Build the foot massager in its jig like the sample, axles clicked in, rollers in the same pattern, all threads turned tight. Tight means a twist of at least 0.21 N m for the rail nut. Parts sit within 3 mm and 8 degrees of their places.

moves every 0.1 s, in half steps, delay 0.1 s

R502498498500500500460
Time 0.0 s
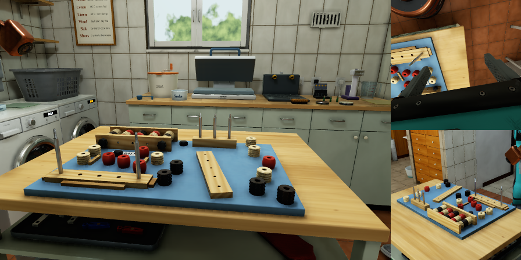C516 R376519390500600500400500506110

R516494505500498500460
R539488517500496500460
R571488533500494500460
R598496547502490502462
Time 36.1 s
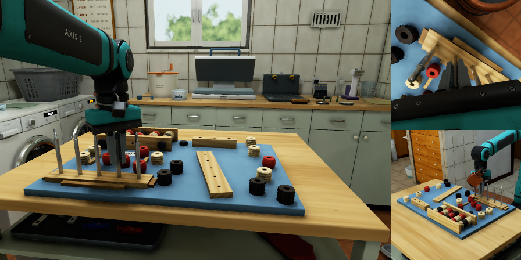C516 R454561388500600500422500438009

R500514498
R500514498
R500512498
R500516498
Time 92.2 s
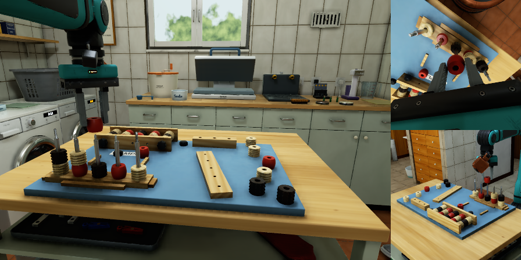C516 R442537389500600500422500438036

R500498498
hold
R500504498
R500518498
R500532500
R500542498
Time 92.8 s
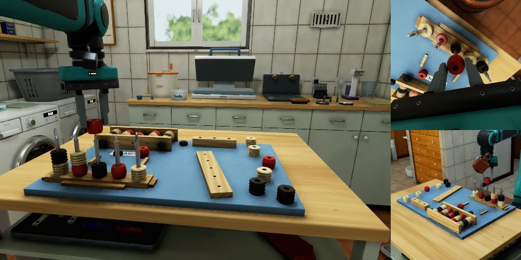C516 R442539389500600500422500438036

R498554498
R500572498502498500500
R500582498
R500576498
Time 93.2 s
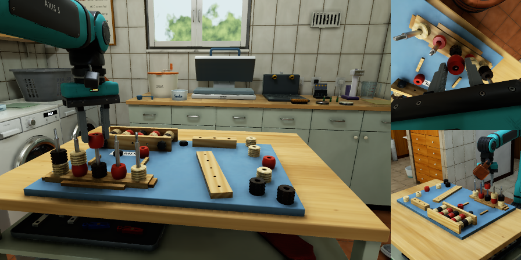C516 R442549389500600500422500438036

R500554498
R500530498
hold
hold
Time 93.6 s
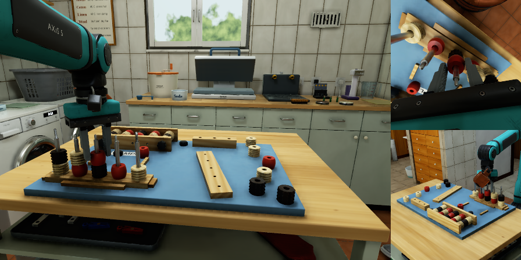C516 R442558389500600500422500437036

hold
R500498498500502500514
hold
hold
hold
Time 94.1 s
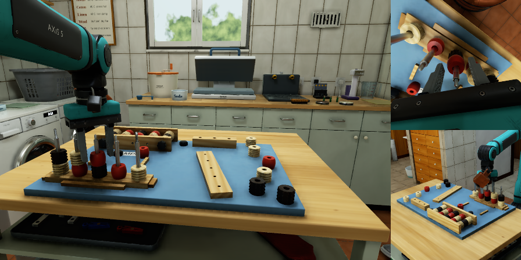C516 R442558389500600500422500438050

R500492498
R500468498
R500436498
R502398498
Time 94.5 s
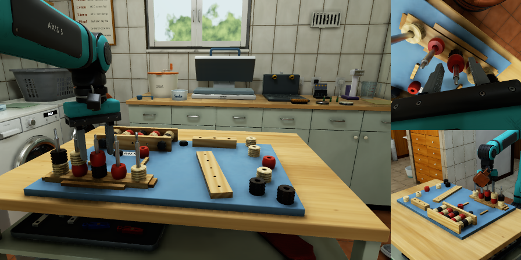C516 R442554389500600500422500438050

R510378498
R542384499
R578410499
R614454500
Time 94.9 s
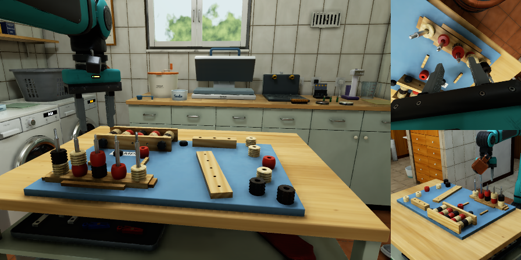C516 R445538389500600501422500438050

R634490501
R642516499
R644528499
R644532499
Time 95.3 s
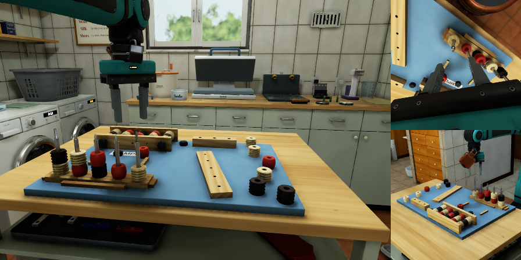C516 R466535390499600500422499438050

R646534499
R646534499
R646534499
R646532499
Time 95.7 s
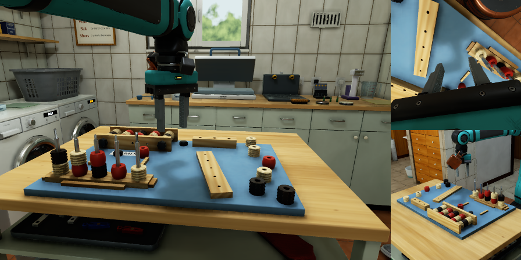C516 R490541390499600500422499438050

R646534499
R644534499
R644534499
R644534499
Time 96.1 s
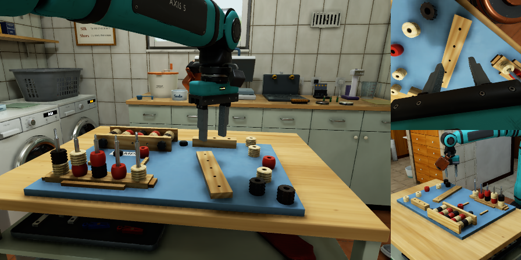C516 R513546390499600500422499438050

R642538499
R628550499
R610560500
R572560499
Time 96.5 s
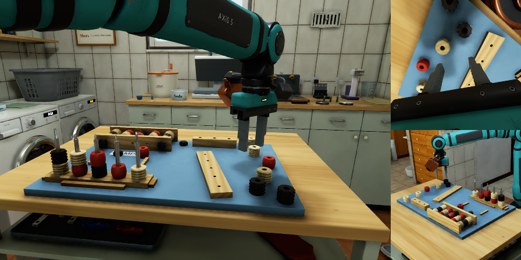C516 R538554391499600500422499438050

R538552497
R512530496
R500514498
hold
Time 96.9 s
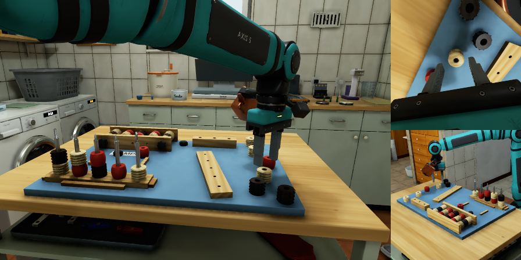C516 R543561391499600500422499438050

R498500500
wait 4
R496496498
hold
hold
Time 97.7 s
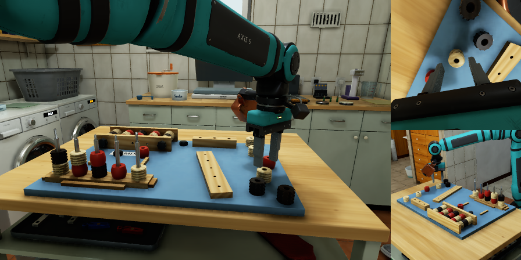C516 R543561391499600500422500438050

R496514498
R498530498
R496540498
R498538498
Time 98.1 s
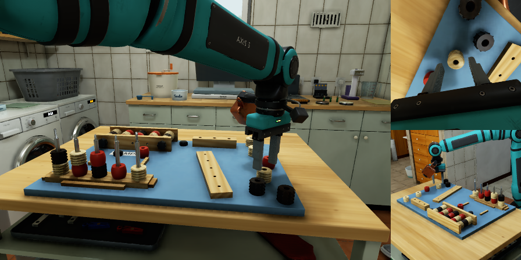C516 R543564391499600500422500438050

R496526498
hold
hold
hold
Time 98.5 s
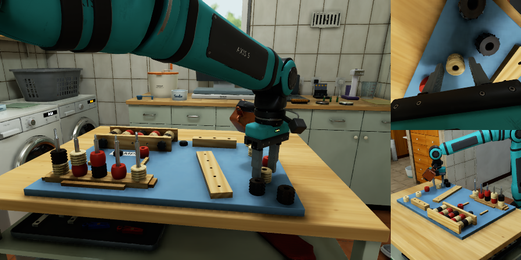C516 R542569391499600500422500438050

R498496500500500498460
R500496500500500498460
R498496498500498500460
R498496498500498500490
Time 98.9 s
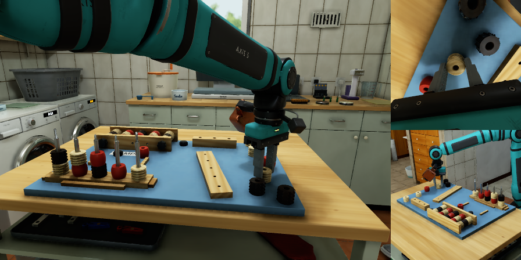C516 R542569391500600500422500438035

R496494498500500500490
R488472498500500500490
R474448497
R444428496
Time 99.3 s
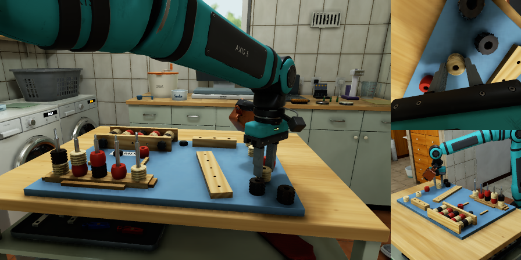C516 R541566391500600500422500437035

R412424495
R386430494
R372436493
R368442493
